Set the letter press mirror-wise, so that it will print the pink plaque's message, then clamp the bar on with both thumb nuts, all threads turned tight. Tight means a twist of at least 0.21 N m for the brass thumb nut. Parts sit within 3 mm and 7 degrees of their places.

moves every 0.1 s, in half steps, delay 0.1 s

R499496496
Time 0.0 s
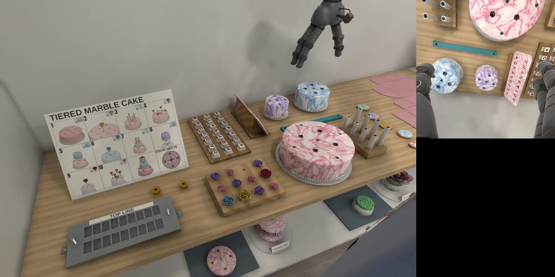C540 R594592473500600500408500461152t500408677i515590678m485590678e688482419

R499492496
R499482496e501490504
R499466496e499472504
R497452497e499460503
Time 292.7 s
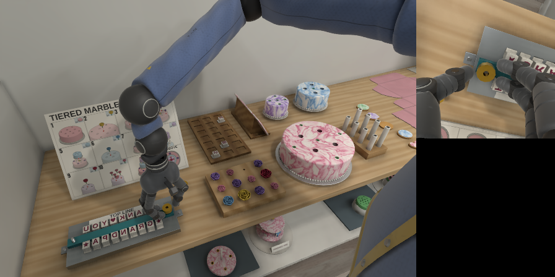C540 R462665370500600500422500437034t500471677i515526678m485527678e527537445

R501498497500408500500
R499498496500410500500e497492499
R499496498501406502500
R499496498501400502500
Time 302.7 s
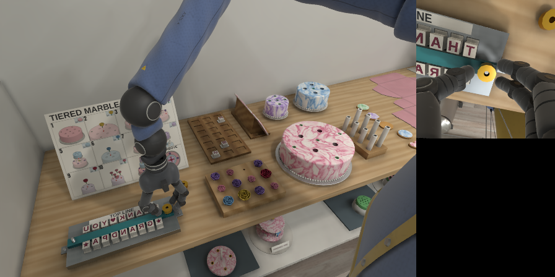C540 R462665369500600500581500559033t500471677i515526678m485527678e517514436

R503498497500398500500
R502496499500400500500
R501498497500432500500e492482490
R501498497500472500500
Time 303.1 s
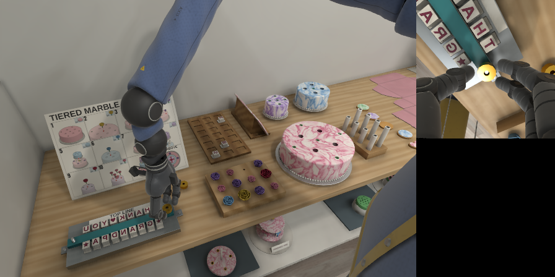C540 R462665369500600500518500598033t500471677i515526678m485527678e513507432

hold
hold
R499498498500502500500t500503500i500498500m500498500
R499498498500504500500t500505500i500496500m500496500e511520515
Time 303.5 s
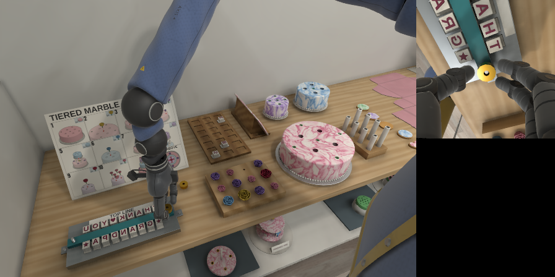C540 R462665369500600500506500600033t500471677i515526678m485527678e513505431

Rt500505500i500496500e515530520
R501498497500504500500t500505500i500496500m500496500e514530518
R499498498500504500500t500501500i500496500m500496500e511528513
R499498498500506500500i500496500m500496500e514532517
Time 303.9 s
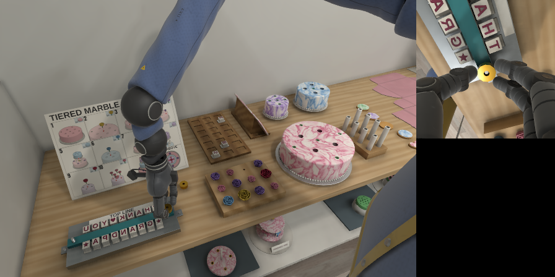C540 R462665369500600500509500600023t500476677i515522678m485522678e515509434

R499498498500514500500i500496500m500496500e518538522
R501500497500528500500t500502499i500501500m500501500
R501498497502556499500t500506498i500498499m500498499
R499498496502582499500t500511497i500495498m500494498
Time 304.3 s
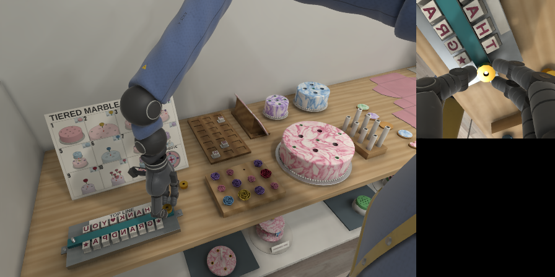C540 R462665369500600500524500597022t500476677i515520678m485521678e518515438

R499498496501596502500t500513495i500492497m500491497
R499498498501600502500t500511496
R500498500500600500500i500492497m500491497
R500498500500600500500e510530511
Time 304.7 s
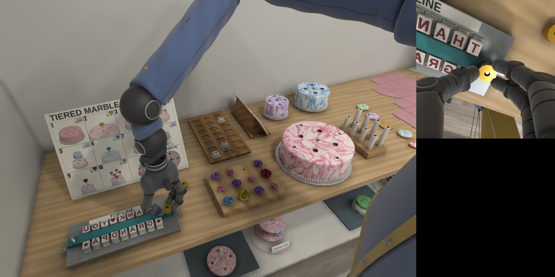C540 R462665369500600500581500558017t500479676i515519677m485519677e521523441

R501498497502598499500i500492498
R501496497502600499500
R499496498500598500500
R501498497500596500500e514528510
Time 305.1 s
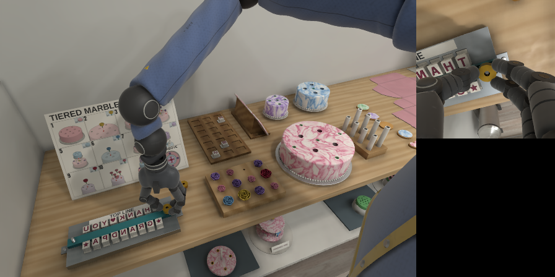C540 R462665370500600500599500489017t500479676i515518677m485519677e523529443

R501498497500594500500e505514503
R501498496500590500500e503506501
R501498496500592500500
R501496496500598500500
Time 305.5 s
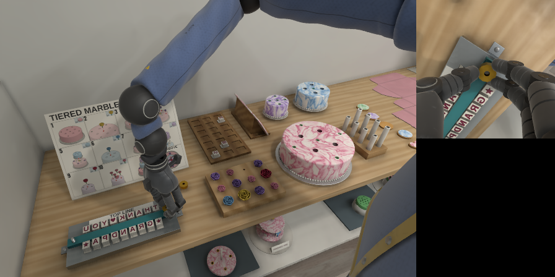C540 R462665370500600500571500429017t500479676i515518677m485518677e525532444

R499496496500600500500e513528508
R499498496500598500500
R499496496500600500500
R499496496500600500500e513526506
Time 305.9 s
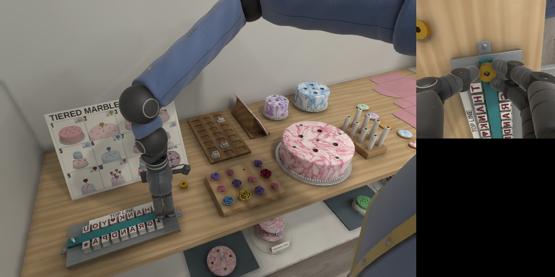C540 R462665370500600500505500400017t500479676i515518678m485518677e527538445

R499498496500598500500
R499496496500600500500
R499496496500600500500m500494498e509528501
R499496496500592500500
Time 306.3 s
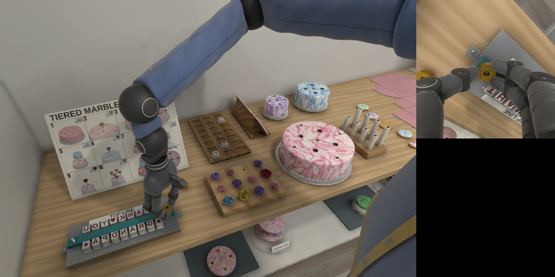C540 R462665370500600500445500417017t500479676i515518677m485518677e529544446

R497496497500556500500
hold
hold
hold
